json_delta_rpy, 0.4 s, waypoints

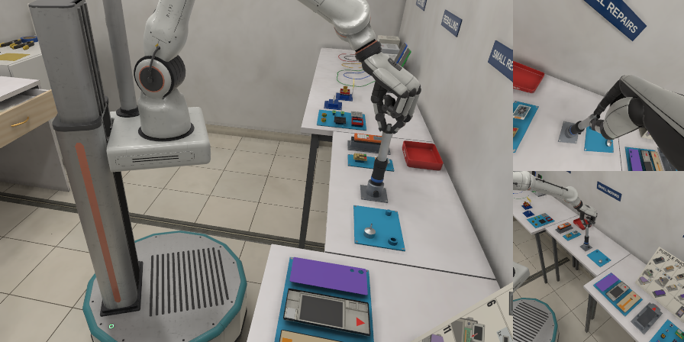R 646 -280 222, 1 -2 -100, 75 -66 2, 0, tips 22 52 176, 23 82 177, 9 62 98, -14 58 87, -30 57 79. Camera 97 -1083 621, 20 83 -52, 98 -21 3

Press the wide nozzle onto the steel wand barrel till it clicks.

{"arm": {"position": {"x": -0.6, "y": 0.7, "z": -13.8}, "rotation": {"roll": 0.0, "pitch": -0.1, "yaw": 0.0}, "thumb": {"thumb_x": 0.8, "thumb_y": 5.3, "thumb_z": -1.5}, "index": {"index_x": 0.6, "index_y": -4.6, "index_z": -1.3}, "middle": {"middle_x": 0.0, "middle_y": 0.0, "middle_z": 1.0}, "ring": {"ring_x": -1.0, "ring_y": 0.0, "ring_z": 1.0}, "little": {"little_x": 0.0, "little_y": -1.0, "little_z": 1.0}}}
